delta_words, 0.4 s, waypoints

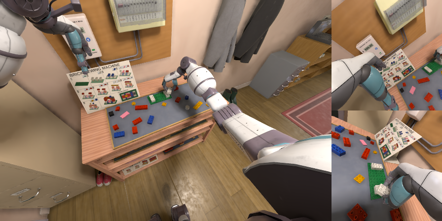R 34 647 737, 0 100 0, -98 0 20, 25, tips 22 37 153, 33 83 154, 8 82 154. L -324 248 457, 0 100 0, 33 0 -94, 119, tips 22 14 152, 30 -130 154, 6 -130 154. Camera 1497, 0 78 62, 100 0 0

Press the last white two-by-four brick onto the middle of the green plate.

R left 66 down 1 near 20 ccw 26 close 15t503533488i498484495m499483494 L right 0
